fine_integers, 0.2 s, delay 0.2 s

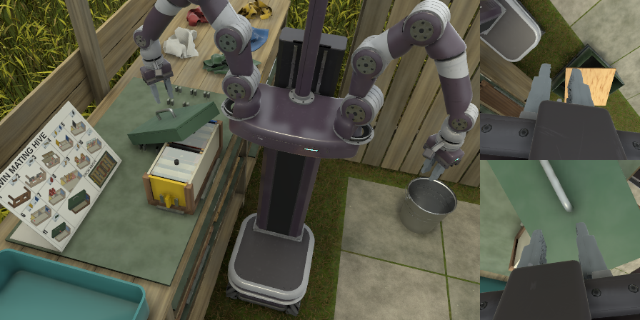R 58 -469 291, 6 17 -98, -72 69 8, 39. L 138 438 270, -1 1 -100, 78 63 0, 24. Base. Camera 1061 58 1151, -67 -16 -73, -26 96 3
5836,-46929,29055,-11832,27739,2009,3900,13753,43753,26984,-13498,-28281,-66,2402,0,0,0

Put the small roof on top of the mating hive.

2594,-50202,23430,-15556,25109,1850,3900,13740,43704,27002,-13496,-28274,-78,2402,8,4,3
